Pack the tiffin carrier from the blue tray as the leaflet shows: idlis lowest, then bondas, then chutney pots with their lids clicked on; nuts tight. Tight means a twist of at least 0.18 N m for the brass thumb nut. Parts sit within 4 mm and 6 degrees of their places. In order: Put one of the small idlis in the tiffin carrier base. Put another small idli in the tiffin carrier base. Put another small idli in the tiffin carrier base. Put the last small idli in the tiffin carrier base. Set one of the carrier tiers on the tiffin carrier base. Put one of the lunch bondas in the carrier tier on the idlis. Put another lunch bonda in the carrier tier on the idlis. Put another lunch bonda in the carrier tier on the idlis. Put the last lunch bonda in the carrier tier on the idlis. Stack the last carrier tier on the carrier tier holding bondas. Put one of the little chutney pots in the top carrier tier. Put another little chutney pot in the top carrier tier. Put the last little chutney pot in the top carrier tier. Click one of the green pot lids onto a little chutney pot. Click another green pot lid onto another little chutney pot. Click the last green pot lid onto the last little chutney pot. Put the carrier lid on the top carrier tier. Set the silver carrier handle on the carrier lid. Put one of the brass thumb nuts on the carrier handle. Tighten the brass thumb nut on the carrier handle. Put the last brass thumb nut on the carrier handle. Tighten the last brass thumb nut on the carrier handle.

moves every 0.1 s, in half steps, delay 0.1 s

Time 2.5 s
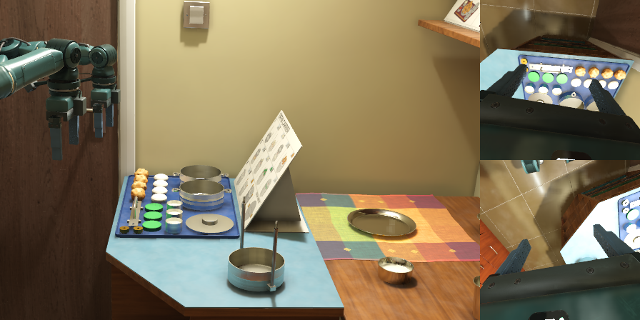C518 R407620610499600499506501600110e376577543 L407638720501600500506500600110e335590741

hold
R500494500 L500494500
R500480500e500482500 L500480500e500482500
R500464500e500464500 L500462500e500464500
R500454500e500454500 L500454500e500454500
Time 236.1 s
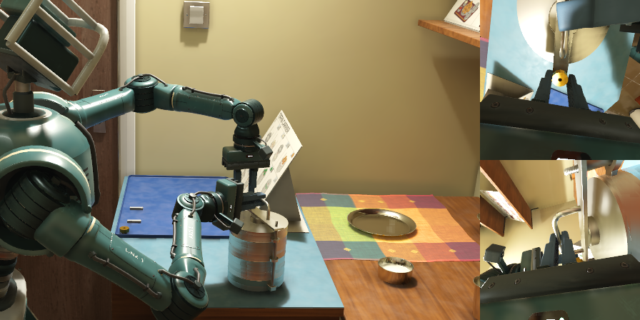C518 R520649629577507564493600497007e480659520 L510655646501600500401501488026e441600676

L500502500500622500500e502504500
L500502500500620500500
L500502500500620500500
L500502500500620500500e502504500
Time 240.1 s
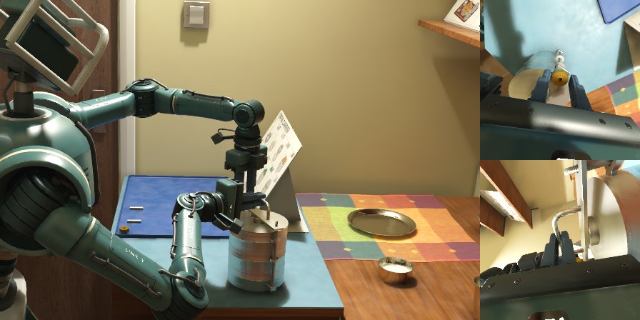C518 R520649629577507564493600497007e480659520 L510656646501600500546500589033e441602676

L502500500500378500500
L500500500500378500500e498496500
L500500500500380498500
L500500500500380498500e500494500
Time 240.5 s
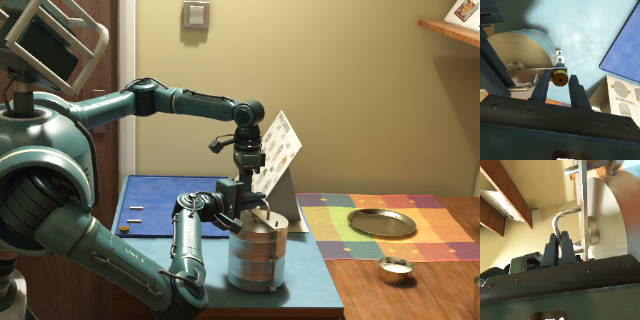C518 R520649629577507564493600497007e480659520 L510656646500600500459500591033e441601676

L500502500498378500500
L500500500498378500500e498492500
L500500500500378500500
L500500500500378500500
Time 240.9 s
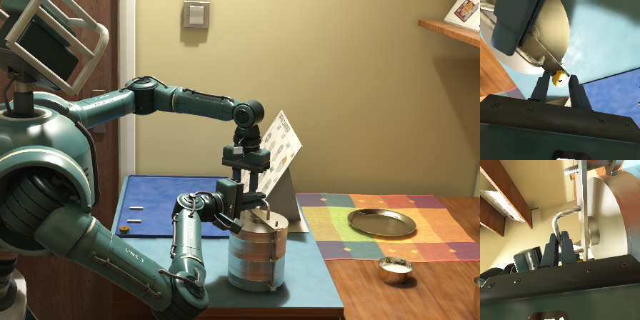C518 R520649629577507564493600497007e480659520 L510656646501600500403501525033e441600676

L500502502500378500500e502492498
L500500502500378500500
L502500500500386500500
L500500500500428500500
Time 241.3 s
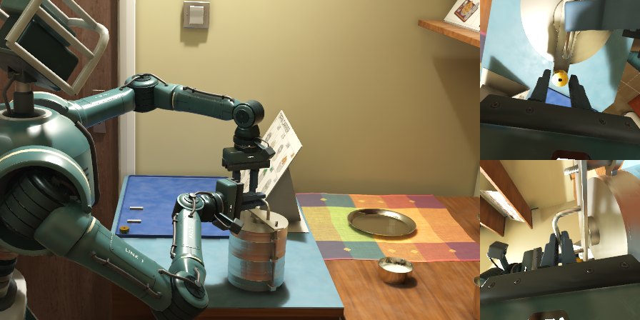C518 R520649629577507564493600497007e480659520 L510656646500600500420500441033e441599676

L500500500500474500500
L500500500
L500500500500500500500
hold
L500500500500502500488
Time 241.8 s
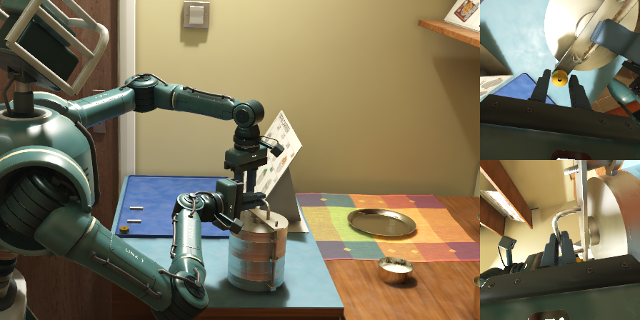C518 R520649629577507564493600497007e480659520 L510656646500600500434500425033e441599676

L500502500500508500500
L500502500500520500500
L500502500500558500500e500498500
L500502500500596500500
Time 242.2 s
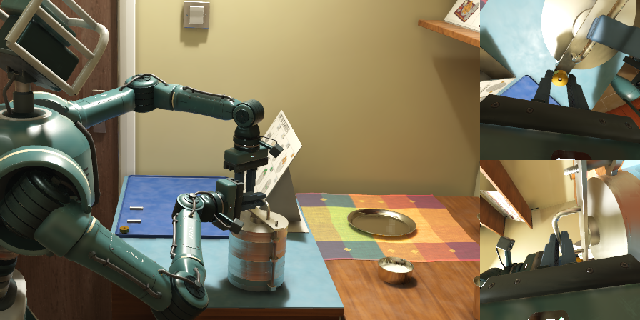C518 R520649629577507564493600497007e480659520 L510656646501600500420500440026e441599676

L500502500500616500493
L500502500500620500504
L500502500500620500500e500500500
L500502500500620500500
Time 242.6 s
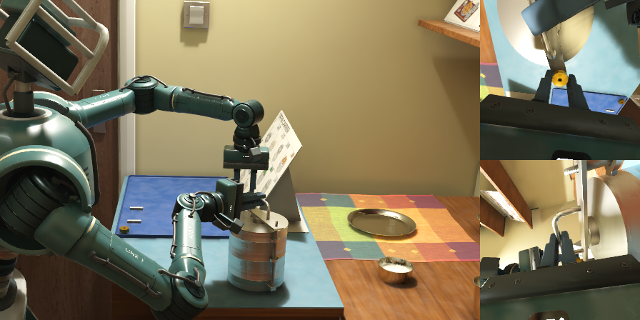C518 R520649629577507564493600497007e480659520 L510656646501600500402501521026e441600676

L500502500500622500500
L500502500500622500500
L500502500500620500500e502504500
L500502500500620500500
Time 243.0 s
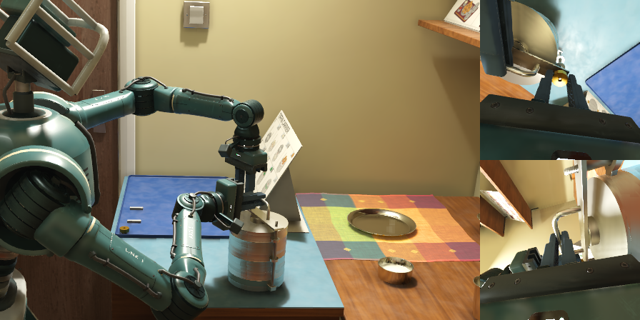C518 R520649629577507564493600497007e480659520 L510656646501600499455501589026e441601677

L500502500502620500500
L500502500502620500500e500502500
L502502500500620502500
L502502500500622502500
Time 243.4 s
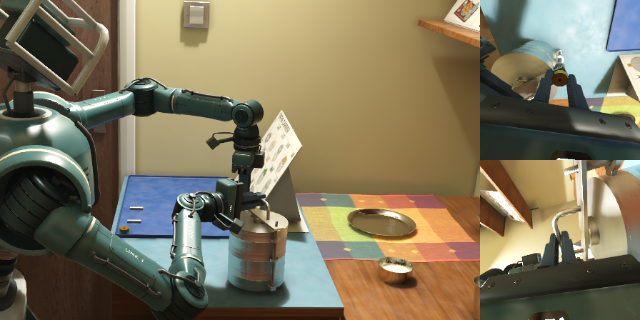C518 R520649629577507564493600497007e480659520 L510656646501600500540500592026e441602676

L502502500500622500500e500502500
L500502500500620500500
L500502500500620500500
L500502500500620500500
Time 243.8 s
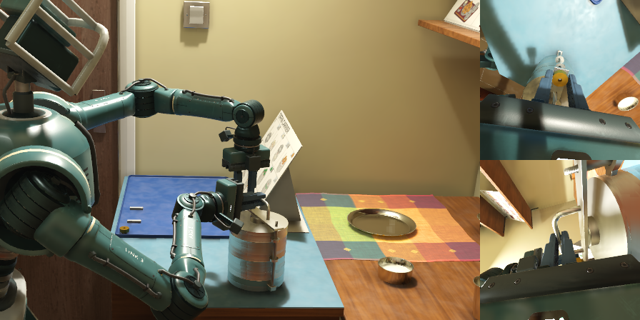C518 R520649629577507564493600497007e480659520 L510656646500600500596500527026e441603676

L502502500500622500500e500502500
L502502500500620500500
L500502500500620500500
L500502500500620500500e500498500
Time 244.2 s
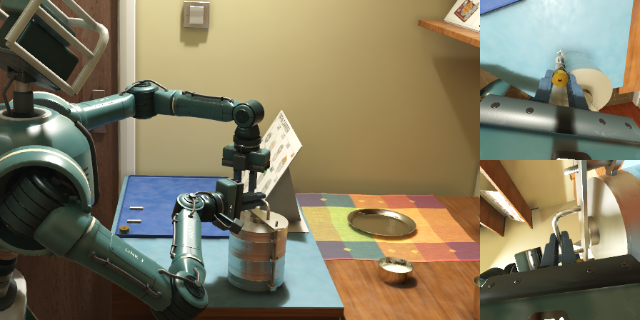C518 R520649629577507564493600497007e480659520 L510656646501600500582499442026e441604677

L500502500500620500500
L500502500500622500500
L500502500500620500500
L500502500500612500500e500498500
